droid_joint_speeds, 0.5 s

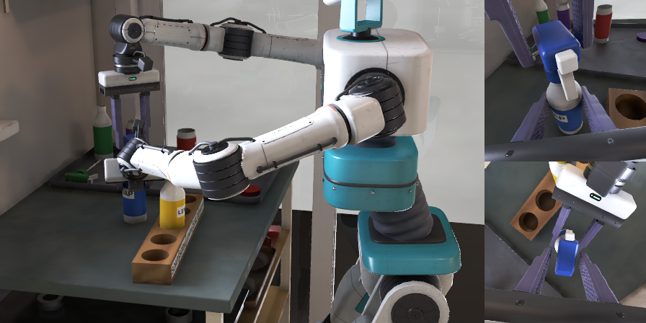R joints 96 4 -82 50 89 -101 -76, 577 -48 197, -1 0 -100, 85 53 0, 51. L joints 72 29 -87 79 115 -32 -48, 581 -54 91, 23 -82 -53, -96 -27 0, 52. Torso joints 338. Base. Camera 167 1596 701, 9 -95 -31, -100 -9 0

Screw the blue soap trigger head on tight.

[0.00, 0.00, 0.01, 0.01, -0.01, 0.00, 0.13, 0.86, 0.00, 0.00, 0.00, 0.00, 0.00, 0.00, 0.00, 0.69, 0.000, 0.000, 0.000, 0.000]
